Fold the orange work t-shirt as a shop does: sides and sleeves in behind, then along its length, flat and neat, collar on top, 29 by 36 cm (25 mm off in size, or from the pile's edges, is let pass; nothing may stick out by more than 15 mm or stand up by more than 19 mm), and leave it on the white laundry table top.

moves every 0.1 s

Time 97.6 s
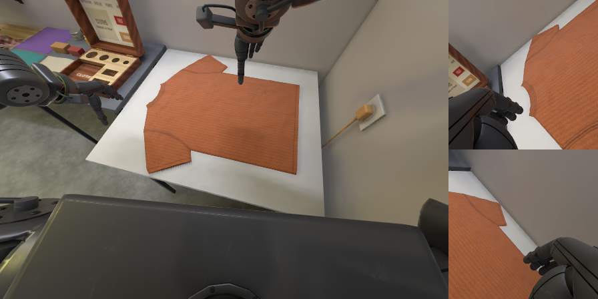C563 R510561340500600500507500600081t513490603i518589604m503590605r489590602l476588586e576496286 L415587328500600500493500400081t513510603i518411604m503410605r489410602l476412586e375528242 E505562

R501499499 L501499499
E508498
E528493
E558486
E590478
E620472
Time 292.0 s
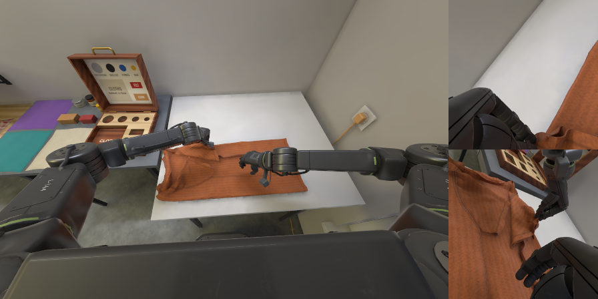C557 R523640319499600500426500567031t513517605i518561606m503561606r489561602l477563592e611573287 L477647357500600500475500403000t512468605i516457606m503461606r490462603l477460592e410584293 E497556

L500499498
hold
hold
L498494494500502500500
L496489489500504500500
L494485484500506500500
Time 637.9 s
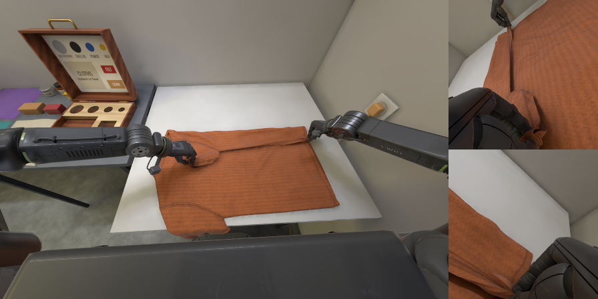C557 R592630353500600499503501600000t511530606i514543605m504543606r490538602l477540592e624559268 L465627319501600500411501454001t513464603i518451605m504450605r490455603l477454592e384553277 E497556

R500506498 L500513495500500500500
R499505498 L500511496
R499503498
hold
hold
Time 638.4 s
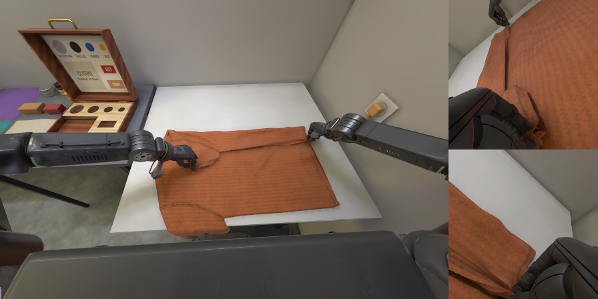C557 R591631353500600499503501600000t511530606i514543605m504543606r490538602l477540592e624559268 L466631318500600500411500454001t513464603i518451605m504450605r490455603l477454592e384556277 E497556

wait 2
Rt504523491 L499501500
Rt503514495i503495498m500500498r499506501l499504501 L499501501t500497499i499502499m500500499r500496500l499495501
Rt502498498i503508500m499512499r499515502l498514501 L499502502t499510501i500493500m500492500r500487500l499490501
Rt501486499i502519501m500518500r499522502l500521500 L500502503t499520502i500486501m500487500r500483500l500483500
Rt501483499i501520500m500515500r500520500l501518500 L500502503t499521502i500486501m500488501r500488500
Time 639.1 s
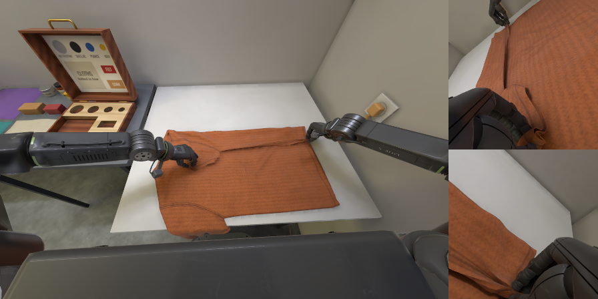C557 R591632353500600499503501600010t512528605i517549606m503553606r488551604l475552593e624559268 L465631319500600500411500454015t513472604i518445605m504444605r489445603l476445593e384556278 E497556

Ri501516499m500511500r501511499l501511499 L500502502501500501500t500514501m500493500r500491500l501490499
Rt500494500i501506499r501506498l501507499 L499501501t500505500i500497500m500497500
hold
hold
hold
hold
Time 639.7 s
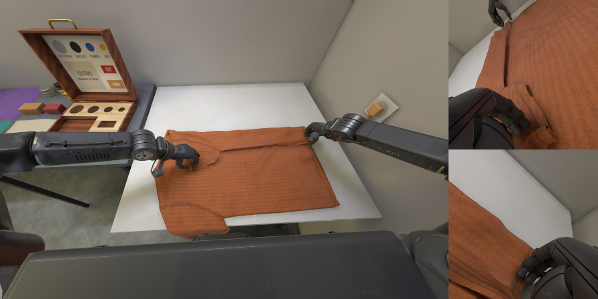C557 R591632353500600499503501600037t512515605i518564605m503564606r489564602l477565592e624559268 L465632320500600500411500454036t512485604i518436606m503436605r489436603l477435592e385556279 E497556

R500498499 L500499499
R501495499 L500496499500499500500
R501491499501499500500 L500491499
R502488499 L499487499
R502485499501498500500 L498484499500499500500
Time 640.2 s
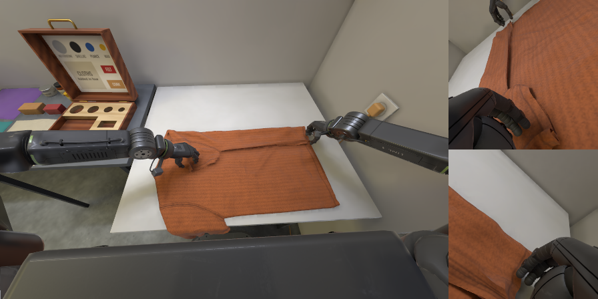C557 R592629353500600500502500600037t512515605i518564605m503564606r489564602l477565592e625559267 L465630320499600500412500453036t512485604i518436606m503436605r489436603l477435592e384555278 E497556

R503483499500498500500 L497483499500498500500e496489496
R502482499500497500500 L495482499
R502482498500497500500 L494482498500498500500
R501483496500496500500 L494483498500498500500
R501483494500496500500 L492484497
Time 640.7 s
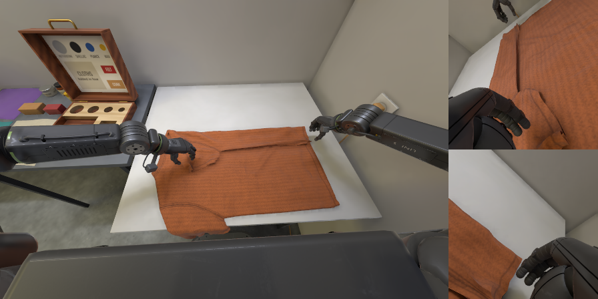C557 R593622352500600500498500600037t512515605i518564605m503564606r489564602l477565592e626557264 L463622320499600500413500450036t512485604i518436606m503436605r489436603l477435592e382551275 E497556

R501484491500495501500 L490484497500498499500
R501484488500495500500 L487485495500497500500
R501485485500495500500 L485486495500497500500
R501486483500495500500 L483487494500497500500
R500488482500495500500 L482488493
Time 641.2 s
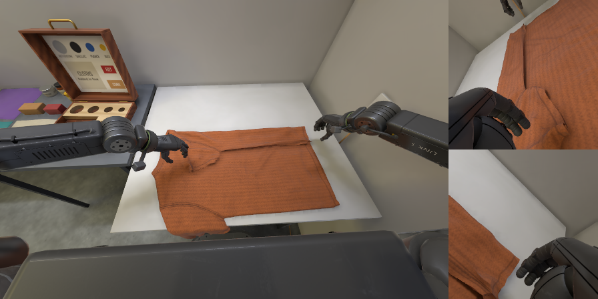C557 R594616348500600500491500600037t512515605i518564605m503564606r489564602l477565592e628554258 L458616318500600500415500447036t512485604i518436606m503436605r489436603l477435592e378549268 E497556

R500490482500495500500 L482490493500498500500
R500492482500496500500 L483492494
R500493484500496500500 L485494494500498500500
R500495486500497500500 L487495495
R499496490
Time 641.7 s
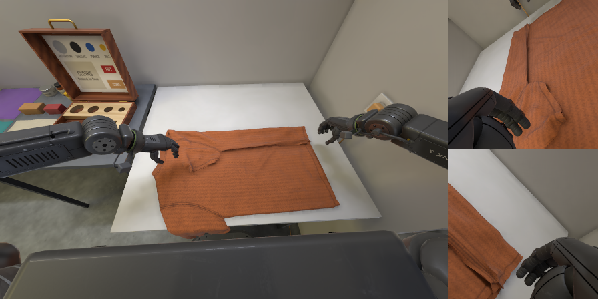C557 R594613340500600500484500599037t512515605i518564605m503564606r489564602l477565592e629553251 L451613316500600501417500445036t512485604i518436606m503436605r489436603l477435592e375549259 E497556

L496498498
hold
hold
hold
hold
B496500500
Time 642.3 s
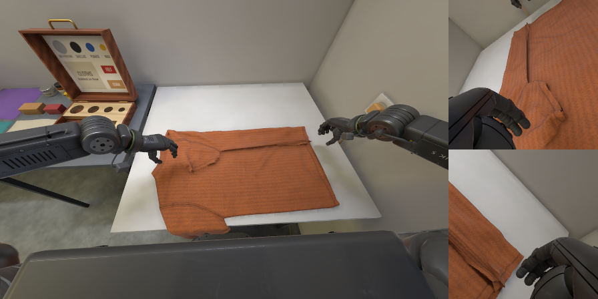C557 R594612340500600500484500599037t512515605i518564605m503564606r489564602l477565592e629552250 L450612316500600500417500445036t512485604i518436606m503436605r489436603l477435592e375549258 E497556

B485501500
R500499498 B470501501
B457501501
B447502501
L500499497 B441502500
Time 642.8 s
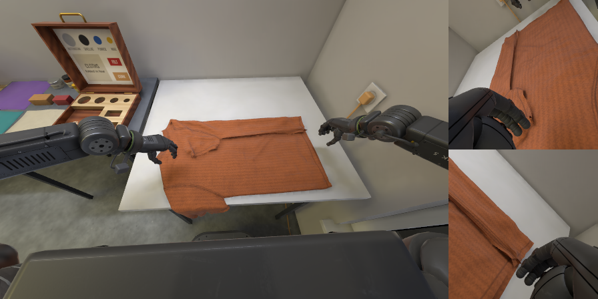C557 R594612339500600500484500599037t512515605i518564605m503564606r489564602l477565592e629552252 L450612315500600501417500445036t512485604i518436606m503436605r489436603l477435592e374549261 E497556

B441502501
B447502501
B457502501
B471501500
B486500500
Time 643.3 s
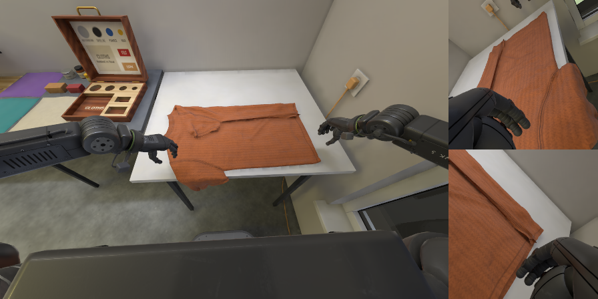C556 R594612341500600501484499599037t512515605i518564605m503564606r489564602l477565592e629553253 L450612316500600501417500445036t512485604i518436606m503436605r489436603l477435592e375550261 E497556

hold
hold
hold
hold
hold
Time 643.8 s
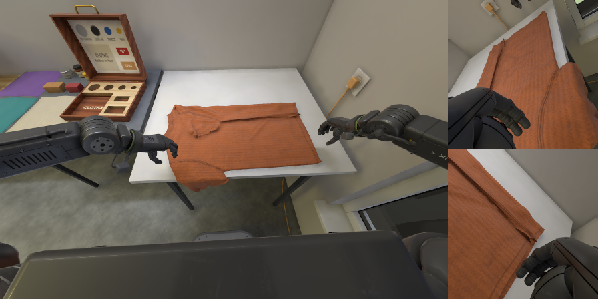C557 R594612340500600500484500599037t512515605i518564605m503564606r489564602l477565592e629552250 L450613316500600500417500445036t512485604i518436606m503436605r489436603l477435592e375549258 E497556

R500502495500498500500 L500503497
R500507493500497500500 L500508499
R501512489500495500500 L501513498
R501513486500494500500 L501515497
R501515483500492500500 L501517496
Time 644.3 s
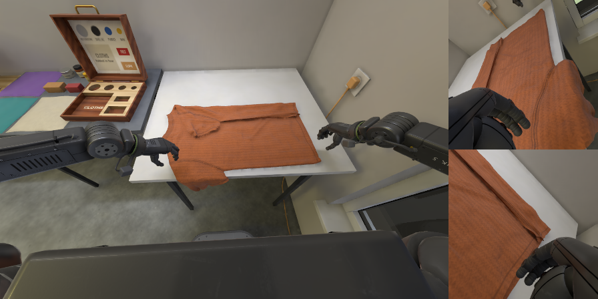C557 R594616336500600500478500598037t512515605i518564605m503564606r489564602l477565592e629552248 L450617315500600500417500445036t512485604i518436606m503436605r489436603l477435592e375550259 E497556

R501516482500492500500 L501518496
R501516483500492500500 L501518496
R501516484500493500500 L501517497500501500500
R501514486500493500500 L501515497
R500511488500494500500 L501512497
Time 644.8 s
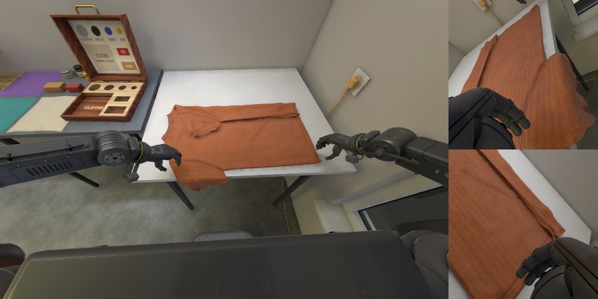C557 R595623329500600500467500594037t512515605i518564605m503564606r489564602l477565592e630551244 L451624314500600500416500446036t512485604i518436606m503436605r489436603l477435592e375553261 E497556

R500506492 L500508497
hold
hold
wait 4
R499500500
hold
